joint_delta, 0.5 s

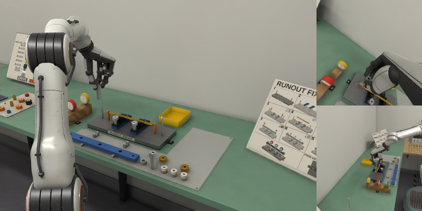R joints -36 20 78 -42 63 29, 649 360 175, -2 1 -100, 100 0 -2, 12, tips 21 49 176, 34 81 178, 9 84 178, -14 60 80, -31 60 72. Torso joints 373. Base. Camera -307 -487 651, 79 45 -42, 49 -87 0

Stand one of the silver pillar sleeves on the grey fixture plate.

R506509493501488504488t501511497i499494498m500493497r500502499l501500500 B500500500
